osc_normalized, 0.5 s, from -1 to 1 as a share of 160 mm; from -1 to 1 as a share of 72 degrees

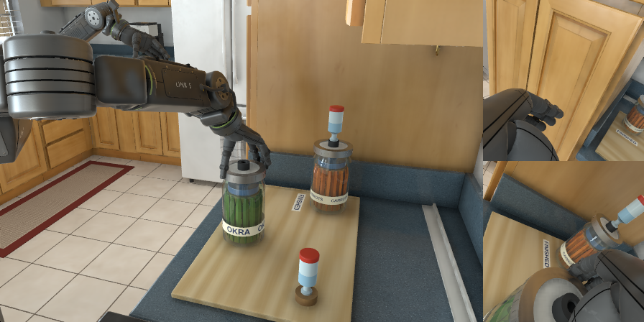R 560 -224 179, -1 -1 -100, 92 39 -1, 81, tips 14 -10 103, 18 91 103, 3 90 105, -10 87 102, -23 83 88. L 435 250 360, 19 -78 -60, -94 -32 13, 81, tips 13 10 103, 18 -89 104, 3 -89 105, -11 -90 102, -24 -88 86. Base. Camera 322 -952 509, 29 88 -38, 95 -31 0

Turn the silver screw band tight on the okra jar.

[0.014, -0.003, -0.022, 0.002, -0.007, -0.427, -0.83, -0.006, -0.001, -0.001, 0.000, 0.000, 0.000, 0.000, 0.000, 0.000, 0.000, 0.000, 0.000, 0.000, 0.000, 0.000, -0.001, 0.002, 0.000, 0.000, 0.000, 0.000, -1.00, 0.000, 0.000, 0.000, 0.000, 0.000, 0.000, 0.000, 0.000, 0.000, 0.000, 0.000, 0.000, 0.000, 0.000, 0.000, 0.000, 0.000, 0.000]
